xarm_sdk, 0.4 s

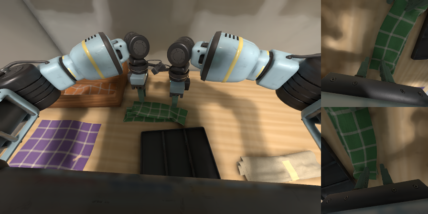R 511 -40 40, -14 0 -99, 99 -7 -14, 31. L 533 101 39, -22 -1 -98, -98 1 22, 31. Base. Head 3 55. Camera 208 4 430, 57 3 -82, 5 -100 0
right.set_servo_cartesian([511.5, -40.4, 39.9, -171.8, 0.4, 86.3])
right.set_gripper_position(238)
left.set_servo_cartesian([533.2, 100.7, 39.4, 167.2, -0.5, -90.6])
left.set_gripper_position(238)
base.move(0.0, 0.0, 0.0)
head.move(3.0, 55.0)

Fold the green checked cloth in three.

right.set_servo_cartesian([509.1, -40.9, 26.9, -170.7, 0.5, 86.3])
left.set_servo_cartesian([531.4, 100.8, 23.5, 166.0, -0.6, -90.4])
head.move(3.1, 54.9)
